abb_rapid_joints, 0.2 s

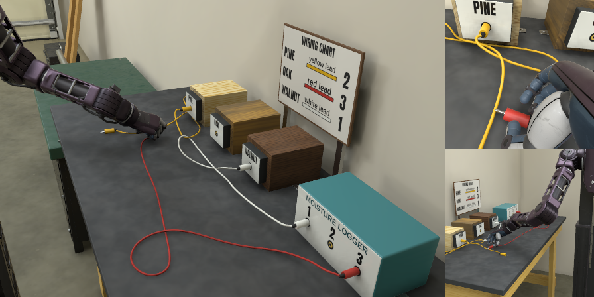R joints 46 7 129 101 10 -56 -30, 194 -551 12, 52 -19 -83, -34 -94 0, 13, tips 14 21 91, 14 58 91, 5 37 63, -8 34 56, -18 33 51. Torso joints 775. Base. Camera -967 -229 586, 80 -39 -46, -43 -90 2
MoveAbsJ [45.5,7.2,129.1,100.7,10.0,-56.1,-30.5], vmax, fine, tool0;
g_MoveTo 13.5;
Set_thumb [13.8,21.3,90.9];
Set_index [14.2,58.0,91.4];
Set_middle [5.3,36.6,62.5];
Set_ring [-8.2,33.8,55.9];
Set_little [-18.0,32.7,50.5];
Set_torso [775.4];
Set_base [0.0,0.0,0.0];

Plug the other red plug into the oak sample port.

MoveAbsJ [44.2,7.1,129.5,98.2,11.3,-54.2,-30.9], vmax, fine, tool0;
g_MoveTo 6.8;
Set_thumb [14.8,26.3,89.9];
Set_index [15.2,53.0,91.4];
Set_middle [5.4,36.6,62.6];
Set_ring [-8.2,33.8,56.0];
Set_little [-17.3,32.3,50.3];
Set_base [0.0,0.1,0.0];
